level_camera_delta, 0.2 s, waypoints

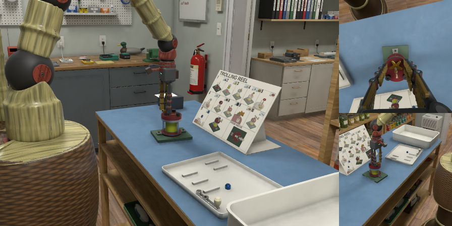R -6 410 1384, 0 100 0, -29 0 96, 50. Camera 553, 1 30 95, 100 -2 0

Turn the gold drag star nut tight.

R500500500500445500500
